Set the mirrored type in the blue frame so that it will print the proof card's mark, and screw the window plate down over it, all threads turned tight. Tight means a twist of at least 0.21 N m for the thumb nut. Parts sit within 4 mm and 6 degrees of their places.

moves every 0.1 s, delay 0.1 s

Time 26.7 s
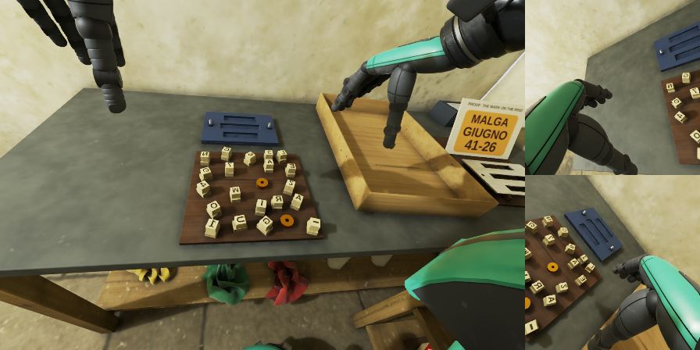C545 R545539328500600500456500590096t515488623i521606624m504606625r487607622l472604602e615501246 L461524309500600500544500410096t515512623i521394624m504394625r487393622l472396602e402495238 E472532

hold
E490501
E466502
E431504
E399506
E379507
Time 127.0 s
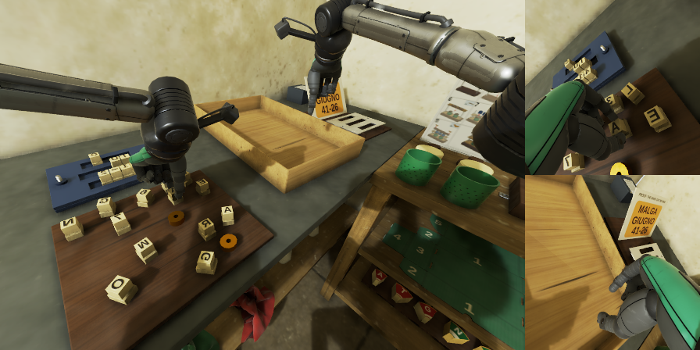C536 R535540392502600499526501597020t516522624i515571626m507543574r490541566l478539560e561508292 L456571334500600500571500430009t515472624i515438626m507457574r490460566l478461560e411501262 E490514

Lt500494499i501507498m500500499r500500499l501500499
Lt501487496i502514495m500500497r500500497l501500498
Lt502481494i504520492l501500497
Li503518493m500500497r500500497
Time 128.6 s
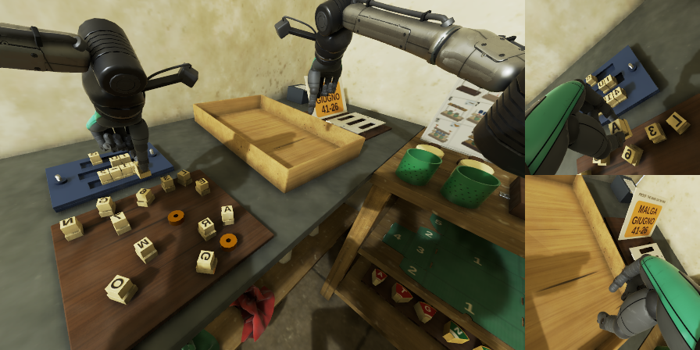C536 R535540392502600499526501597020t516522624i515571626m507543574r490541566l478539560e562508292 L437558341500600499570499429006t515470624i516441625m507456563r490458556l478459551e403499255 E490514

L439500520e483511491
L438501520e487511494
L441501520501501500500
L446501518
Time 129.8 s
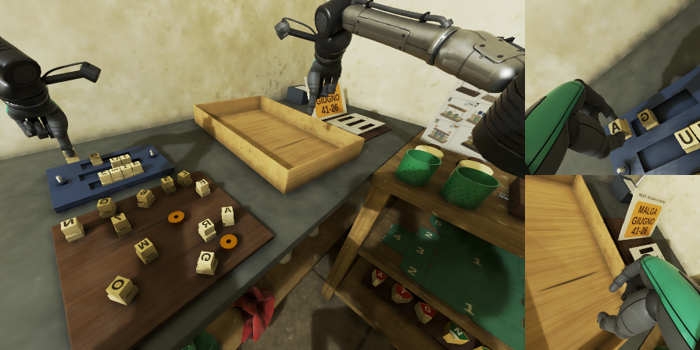C536 R535540392502600499526501597020t516522624i515571626m507543574r490541566l478539560e561508292 L389563357500600499568500427006t515470624i516441625m507455563r489457555l478458550e394511254 E490514

L500500500
hold
L502498503500499501500
L503497505500498502500
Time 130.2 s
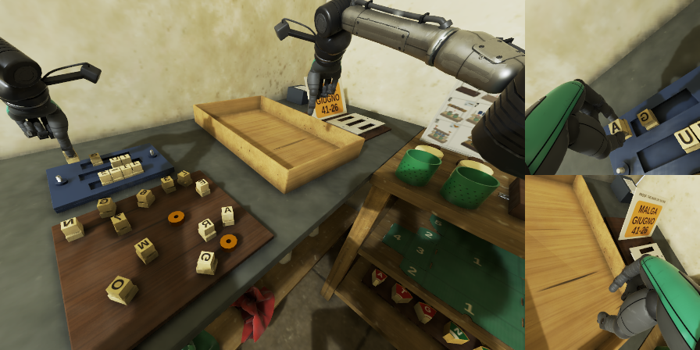C536 R535540392502600499526501597020t516522624i515571626m507543574r490541566l478539560e561508292 L389563357500600499568500427006t515470624i516441625m507455563r489457555l478458550e394511254 E490514

L503499505
L501502502
L500507500
L500511499
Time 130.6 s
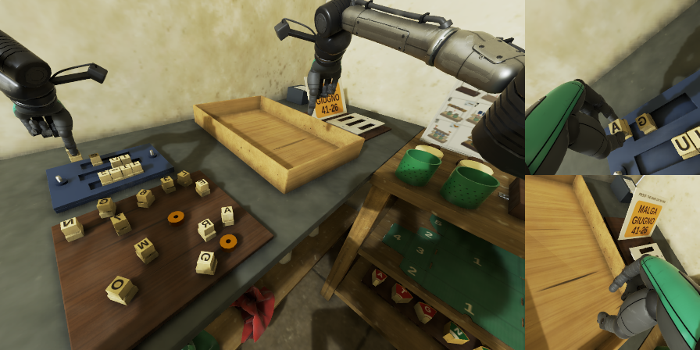C536 R535540392502600499526501597020t516522624i515571626m507543574r490541566l478539560e561508292 L390563359498600499570501428006t515470624i516441625m507455563r489457555l478458550e396511256 E490514

L500513499
L500510500
L501506501
L502503501
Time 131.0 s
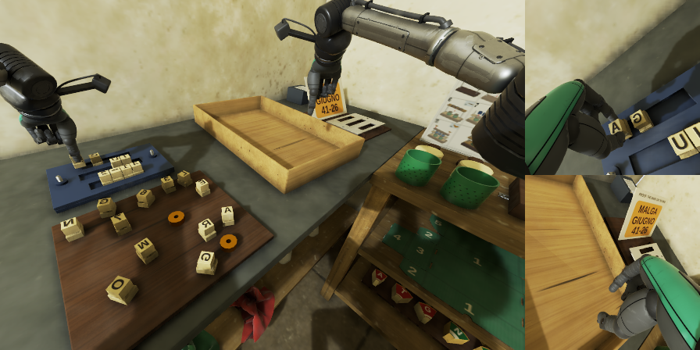C536 R535540392502600499526501597020t516522624i515571626m507543574r490541566l478539560e561508292 L390568359498600499570501428006t515470624i516441625m507455563r489457555l478458550e396513256 E490514

hold
L501500500
L500502500
L500504500
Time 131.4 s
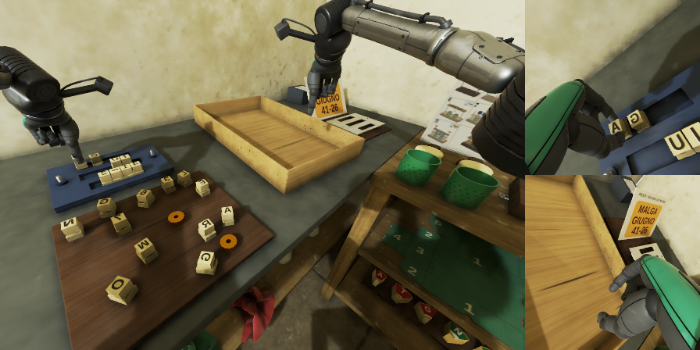C536 R535540392502600499526501597020t516522624i515571626m507543574r490541566l478539560e561508292 L391568360498600499570501428006t515470624i516441625m507455563r489457555l478458550e396513257 E490514

L500505500
L500505499
L500505499
hold
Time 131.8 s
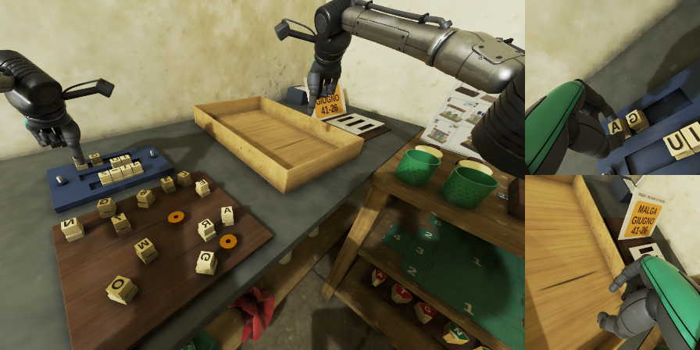C536 R535540392502600499526501597020t516522624i515571626m507543574r490541566l478539560e561508292 L391569360498600500570501428006t515469624i516440625m507455563r489457555l478458550e396514257 E490514

hold
L499501499
L499496499
L499493499
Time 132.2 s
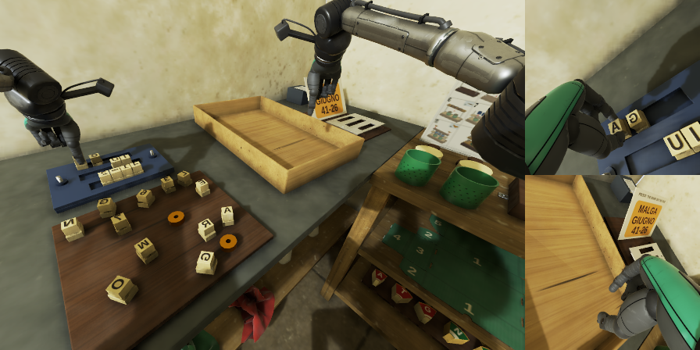C536 R535540392502600499526501597020t516522624i515571626m507543574r490541566l478539560e561508292 L391569360498600499570501428006t515469624i516440625m507455563r489457555l478458550e396514257 E490514

L500490500
hold
hold
hold
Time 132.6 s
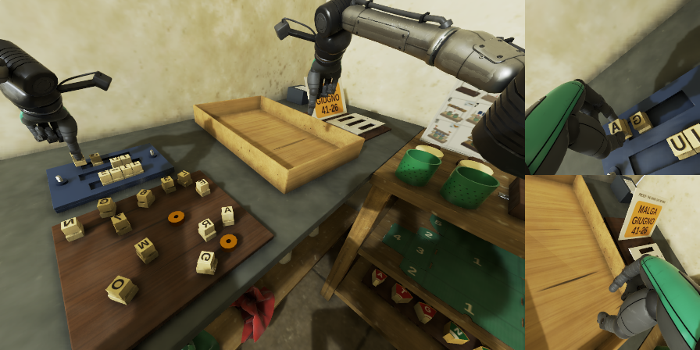C536 R535540392502600499526501597020t516522624i515571626m507543574r490541566l478539560e561508292 L391566360498600499570501428006t515470624i516441625m507455563r489457555l478458550e396513257 E490514

hold
L500499499
L502499500
L504499503500501501500
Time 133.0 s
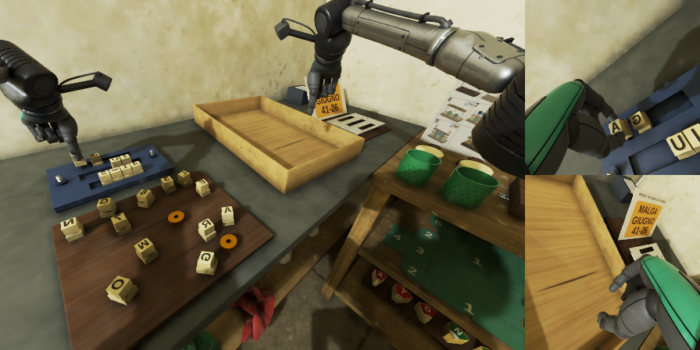C536 R535540392502600499526501597020t516522624i515571626m507543574r490541566l478539560e561508292 L391566360498600499570501428006t515470624i516441625m507455563r489457555l478458550e396513257 E490514

L504499504
Lt502480493i503519493
L501501500
L501505499
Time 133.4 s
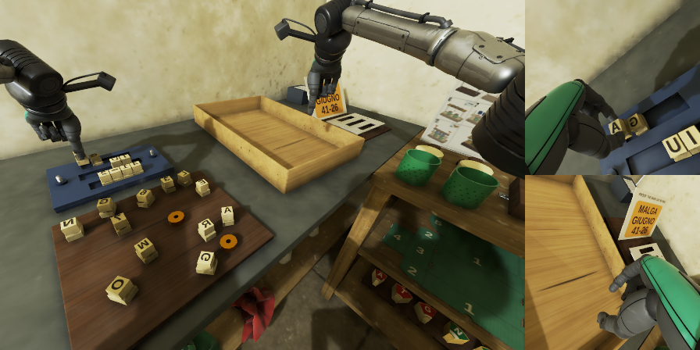C536 R535540392502600499526501597020t516522624i515571626m507543574r490541566l478539560e561508292 L392566361497600499569501428006t515469624i516440625m507455563r489457555l478458550e397513258 E490514

L501506500
L501504501
L502501502e503497500
hold
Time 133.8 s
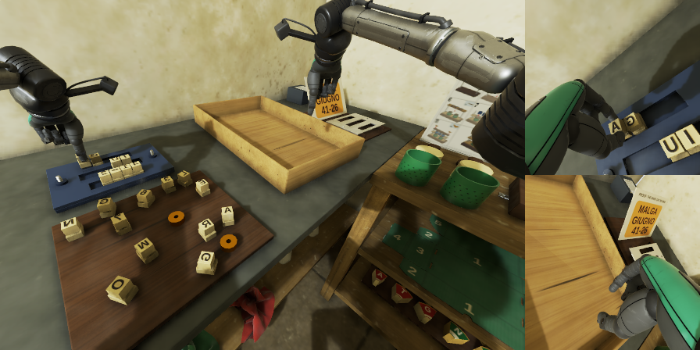C536 R535540392502600499526501597020t516522624i515571626m507543574r490541566l478539560e561508292 L392568361497600499569501427006t515469624i515440626m507455563r489457555l478458550e397514258 E490514

L500501500
L500503499
L500505499
L500505500
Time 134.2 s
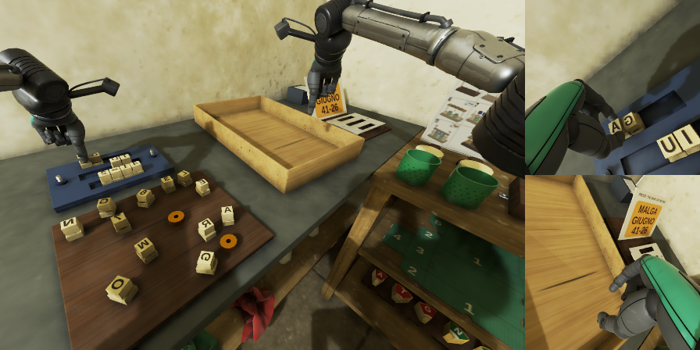C536 R535540392502600499526501597020t516522624i515571626m507543574r490541566l478539560e561508292 L393569361497600499569501428006t515469624i515440626m507455563r489457555l478458550e398513258 E490514

hold
L500501500
hold
hold
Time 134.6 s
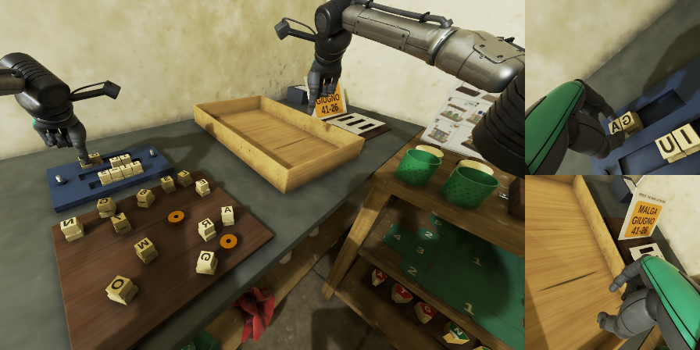C536 R535540392502600499526501597020t516522624i515571626m507543574r490541566l478539560e561508292 L392570361497600499569501427006t515469624i515440626m507455563r489457555l478458550e398514259 E490514

Lt501490497i502510497
Lt500499500i500501500
Lt500501500i500499500
Lt500501500i500498500
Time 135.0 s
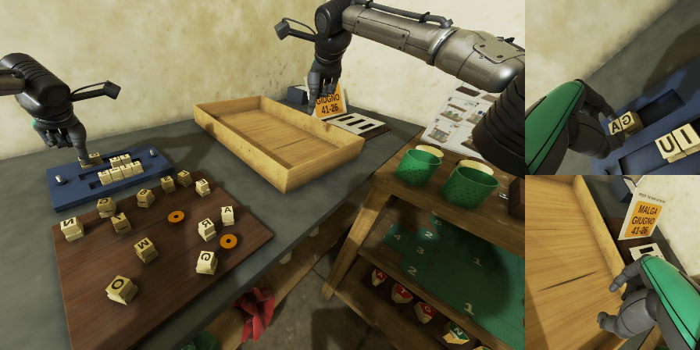C536 R535540392502600499526501597020t516522624i515571626m507543574r490541566l478539560e561508292 L392570361497600499569501427008t515470624i515439626m507455563r489457555l478458550e398514259 E490514

Lt500502500i500498500
Lt500502500i499498500
Lt500508500i499491500m500501504r500502504l501501503
Lt500507500l500501503
Lt500504500i500494499m499501508r500502507l501502506
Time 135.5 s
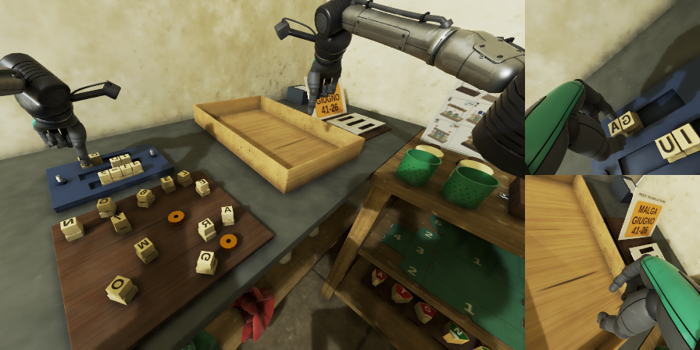C536 R535540392502600499526501597020t516522624i515571626m507543574r490541566l478539560e561508292 L392570361497600499569501427016t515475624i515433626m507456564r490458557l478459552e398514259 E490514

Lm499501507r500500504l500501503
Lm499500506r500500503
Lm500499503r500500502l501501503
L500499499m500499502r500500502
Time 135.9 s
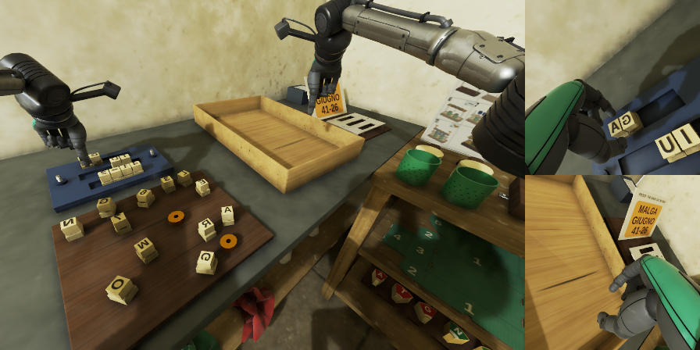C536 R535540392502600499526501597020t516522624i515571626m507543574r490541566l478539560e561508292 L392570361497600499569501427019t515478624i515428625m506457572r490459562l478460556e398514259 E490514

Lr500500502
L500497500r500500502l500500502
L500495500m500500501
L500490500r500501501
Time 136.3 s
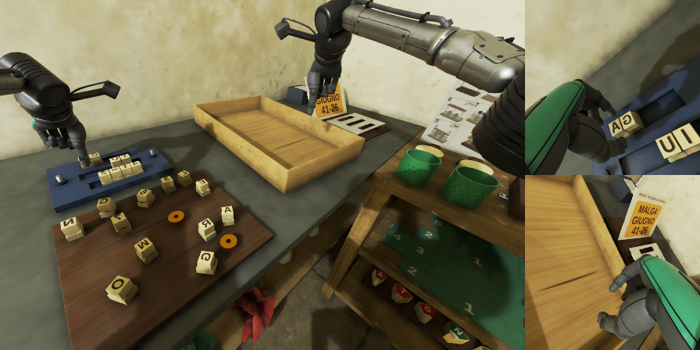C536 R535540392502600499526501597020t516522624i515571626m507543574r490541566l478539560e561508292 L392570361497600499569501428020t515478624i515428625m506457573r490459565l478461559e398514258 E490514

L500485499
L502482498
L504484495501501500500
L509487489501503500500
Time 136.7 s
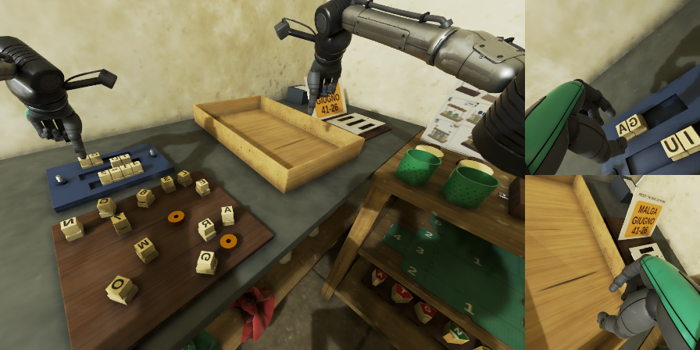C536 R535540392502600499526501597020t516522624i515571626m507543574r490541566l478539560e561508292 L393564361497600499569501427020t515478624i515428625m506457574r490460566l478461560e398512258 E490514

L515490482500505500500
L522493475499506499500e486489479
L528496468500508499500e483489474
L534498462500510499500e480494471
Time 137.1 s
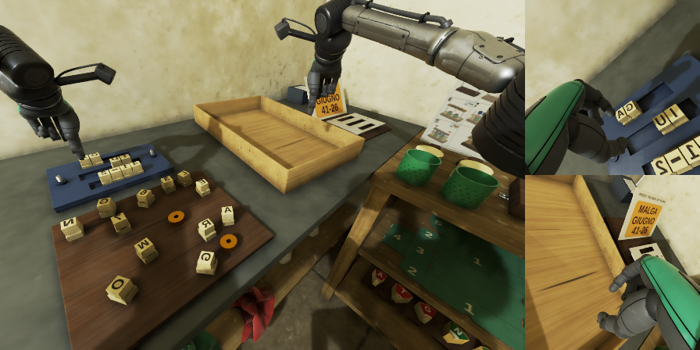C536 R535540392502600499526501597020t516522624i515571626m507543574r490541566l478539560e561508292 L399561353498600500564502423020t515478624i515428625m506457574r490460566l478461560e393509252 E490514

L538500456499511499500e477505471
L539499456499512499500
L537500457499511499500
L533501462499510499500
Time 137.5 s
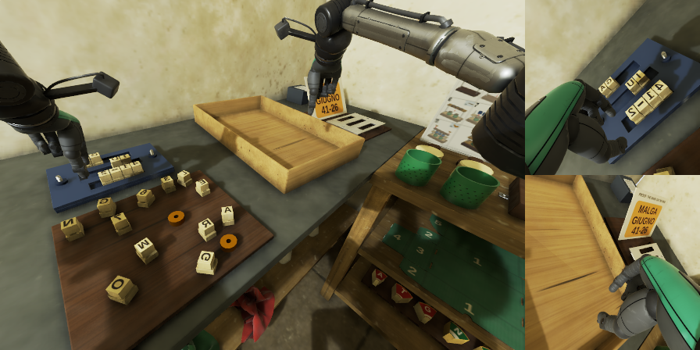C536 R535540392502600499526501597020t516522624i515571626m507543574r490541566l478539560e561508292 L414561336498600501551502414020t515478624i515428625m506457574r490460566l478461560e385509240 E490514

L528504468499508499500
L521506476499507499500
L515508483499505499500
L509508490e498500496
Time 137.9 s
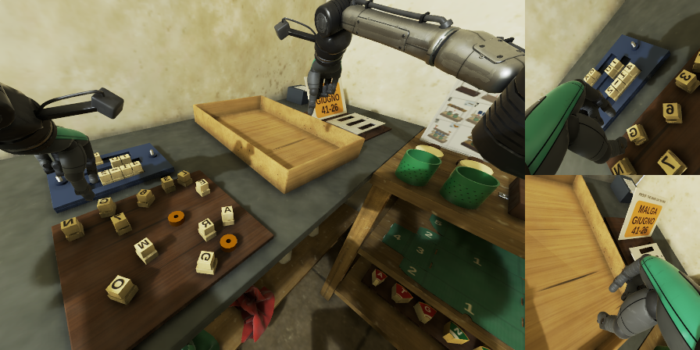C536 R535540392502600499526501597020t516522624i515571626m507543574r490541566l478539560e561508292 L424562324499600500541501409020t515478624i515428625m506457574r490460566l478461560e381510234 E490514

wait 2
L500499499
hold
L501499500
L503500502500501500500
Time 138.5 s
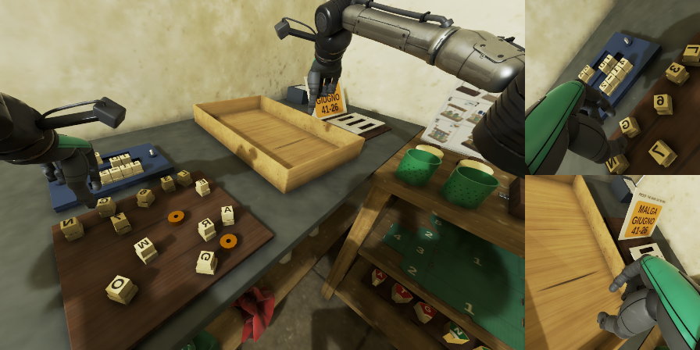C536 R535540392502600499526501597020t516522624i515571626m507543574r490541566l478539560e561508292 L426564322499600500540500408020t515478624i515428625m506457574r490460566l478461560e380510233 E490514

L505502504500502499500
L504505503
L501508502
L500511500
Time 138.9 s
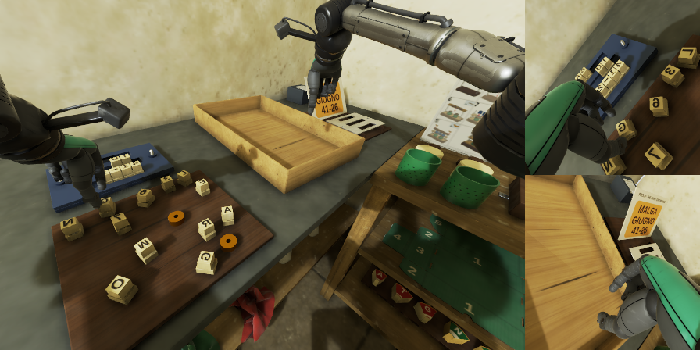C536 R535540392502600499526501597020t516522624i515571626m507543574r490541566l478539560e561508292 L427565323500600500539500408020t515478624i515428625m506457574r490460566l478461560e381510234 E490514

L500513500
L500511499
L499508499
hold
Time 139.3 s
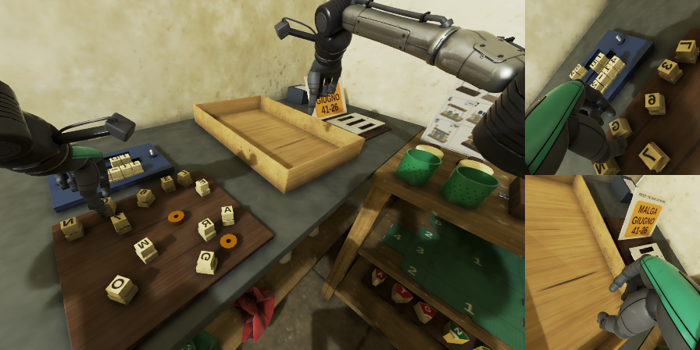C536 R535540392502600499526501597020t516522624i515571626m507543574r490541566l478539560e561508292 L428570323500600500538500408020t515478624i515428625m506457574r490460566l478461560e381512235 E490514

L500501500
hold
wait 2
E508500
E527500
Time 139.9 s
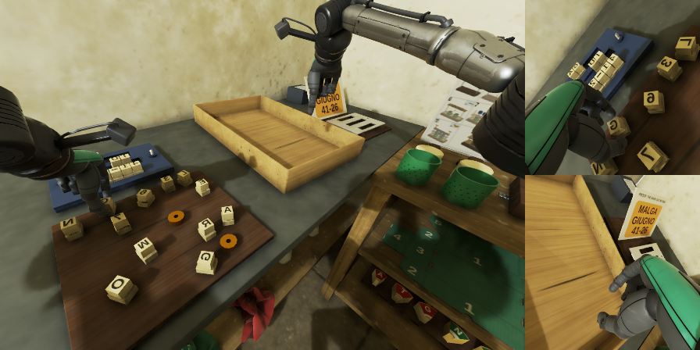C536 R535540392502600499526501597020t516522624i515571626m507543574r490541566l478539560e561508292 L427571323500600500539500408020t515478624i515428625m506457574r490460566l478461560e381512235 E490514

E549500
E557500
E544500
hold
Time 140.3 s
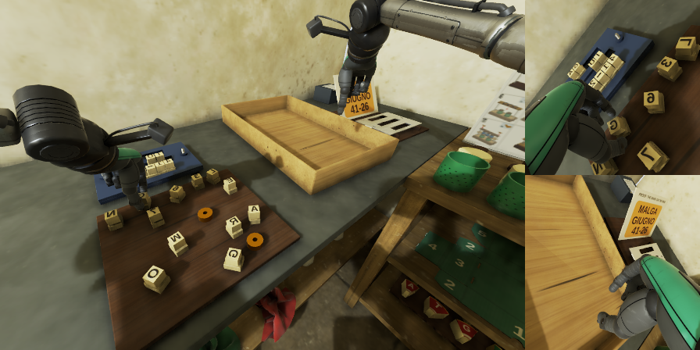C536 R557540385501600499538501592020t516522624i515571626m507543574r490541566l478539560e570508282 L441571331500600500526500403020t515478624i515428625m506457574r490460566l478461560e383512250 E498514

hold
hold
hold
hold
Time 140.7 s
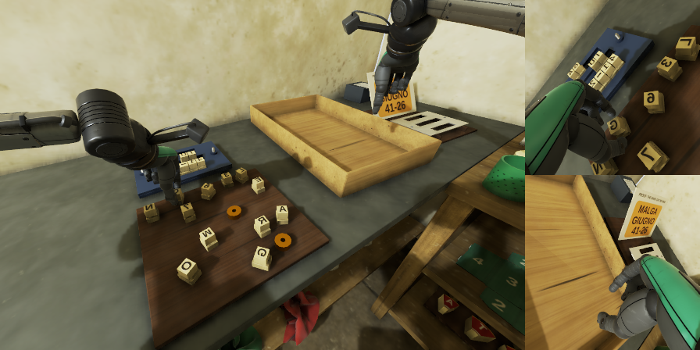C536 R570540380501600498546501589020t516522624i515571626m507543574r490541566l478539560e574508276 L450570335500600500518500402020t515478624i515428625m506457574r490460566l478461560e385512260 E503514

hold
Lt500498500i500502500
Lt500495500i500504500
hold
Lt500496500i500504500
Lt500496500i500504500
Lt500496500i500504500
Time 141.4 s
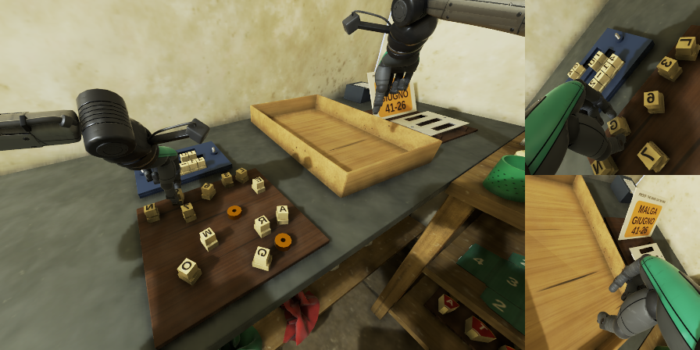C536 R570540380501600498546501589020t516522624i515571626m507543574r490541566l478539560e574508276 L450570335500600500518500402013t515473624i515432625m506457574r490460566l478461560e385512260 E503514

Lt500496500i500504500
Lt500496500i500504500
Lt500496500i500505500
Lt500498499i500503499
Lt501490497i502510497m500500498r500500498l501499498
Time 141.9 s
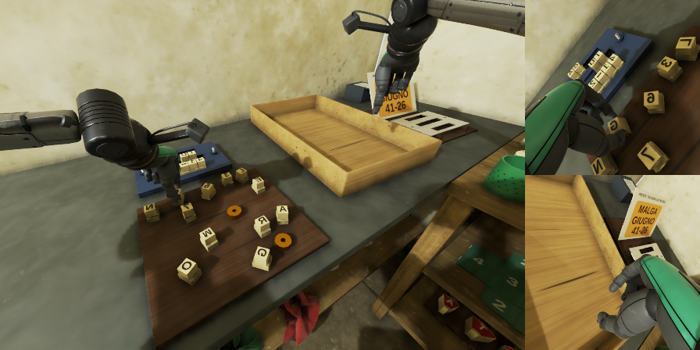C536 R570540380501600498546501589020t516522624i515571626m507543574r490541566l478539560e574508276 L450570336500600500518500402007t515468625i515436626m506457574r490460566l478461560e385512260 E503514

Lt502483494i503517494m500500497r500500497
L500498500t502481493i503518493l501499497
L500491499t502481493i503519493m500500497r500500497l501500497
L500482499m500500497r500500497
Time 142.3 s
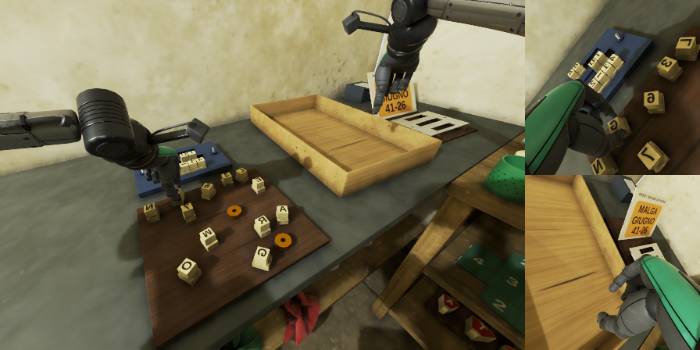C536 R570540380501600498546501589020t516522624i515571626m507543574r490541566l478539560e574508276 L450570336500600500518499402005t515467624i516438625m506457571r490460563l479460557e385512260 E503514

L500477499m500500497l500500498e500492496
L500477501m500500497r500500497l500500498e502490497
L498481506500499500500
L496486512500497500500m500500497r500499497l500499498
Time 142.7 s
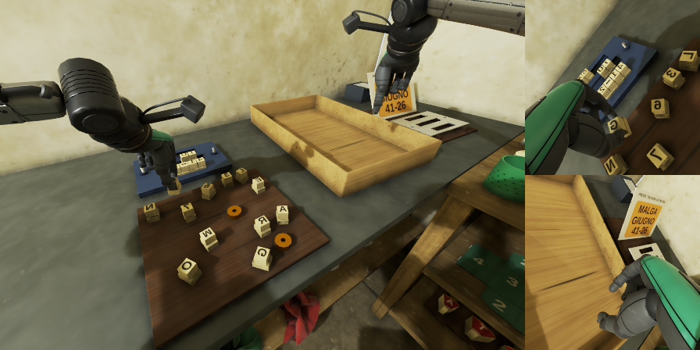C536 R570540380501600498546501589020t516522624i515571626m507543574r490541566l478539560e574508276 L450561336500600500518500402005t515467624i516438625m506456568r490460560l479460554e386509258 E503514

L493490520500494500500
L490494528500492500500m500500497r500499498l500499498
L486497537500489500500
L483499543500488501500e521496520
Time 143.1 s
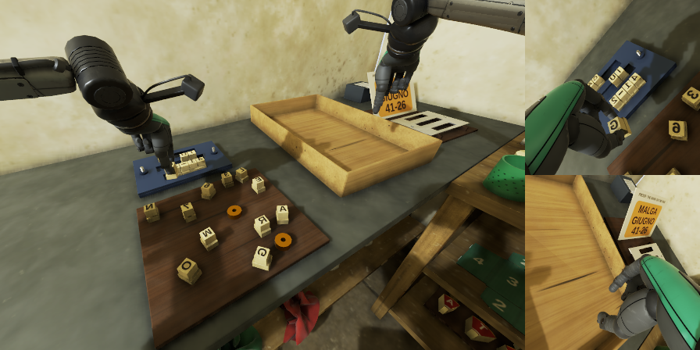C536 R570539380501600498546501589020t516522624i515571626m507543574r490541566l478539560e574508276 L447558345501600500527499404005t515467624i516438625m506456565r490459557l478459552e389507261 E503514

L483499546501487501500m500499499r500499499l500499499e525497523
L483500545501487500500e526499523
L485502540501488500500e524502520
L487506533501491500500m500499499r500498499e521504517
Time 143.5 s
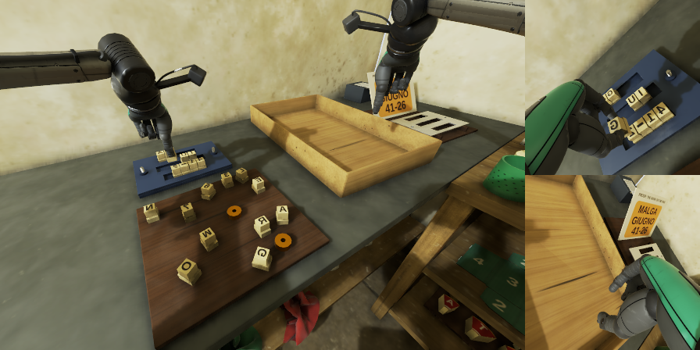C536 R570540380501600499546501589020t516522624i515571626m507543574r490541566l478539560e574508276 L440558363501600499543499410005t515467624i516438625m506455563r490458556l478458551e398507270 E503514

L491509523501493501500
L494509515
L497506507501498500500
hold
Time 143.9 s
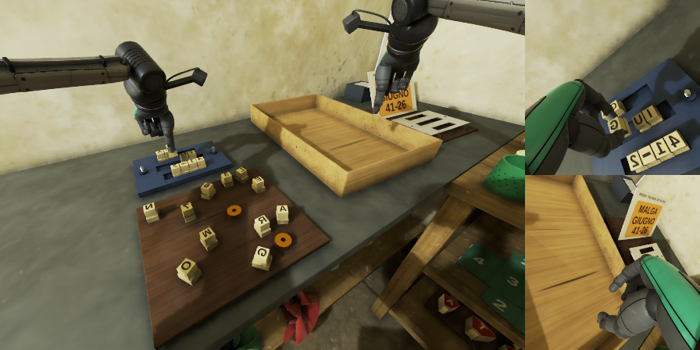C536 R570540380501600498546501589020t516522624i515571626m507543574r490541566l478539560e574508276 L437561372500600500551500414005t515467624i516438625m506455562r490457556l478458551e405508276 E503514

hold
hold
L501501500501498503500
L502504500502497505500
L503509500
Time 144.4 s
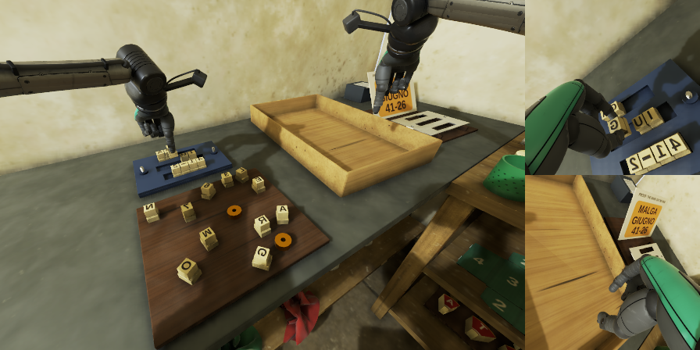C536 R570539380501600498546501589020t516522624i515571626m507543574r490541566l478539560e574508276 L436562372499600500552501414005t515467624i516438625m506455562r490457556l478458551e406509276 E503514

L502513500
L500513500
L500511500
L499509499
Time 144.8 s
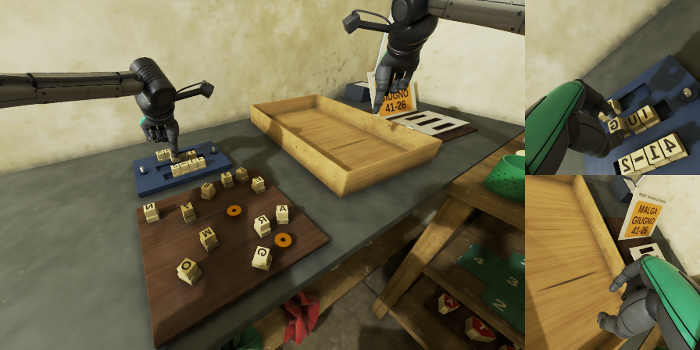C536 R570540380501600498546501589020t516522624i515571626m507543574r490541566l478539560e574508276 L437566373496600502553504415005t515467624i516438625m506455562r490457556l478458551e407510278 E503514

L500507499
L501505500
L503503501
L502502501t503482494
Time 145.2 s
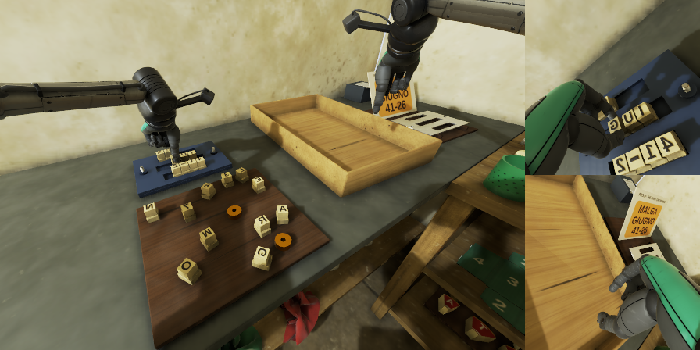C536 R570539380501600498546501589020t516522624i515571626m507543574r490541566l478539560e574508276 L437570373496600502553504415005t515467624i516438625m506455562r490457556l478458551e407512278 E503514

hold
L500501500
hold
hold
